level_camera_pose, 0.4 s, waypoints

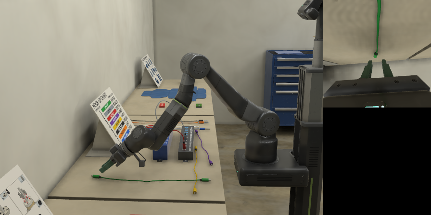R -257 638 1475, -76 64 10, -12 0 -99, 28. Base. Camera 1487, -1 25 97, 100 2 0
R436659619424564510488500401028 B500500500

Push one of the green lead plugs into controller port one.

R428666621427565524469500405028
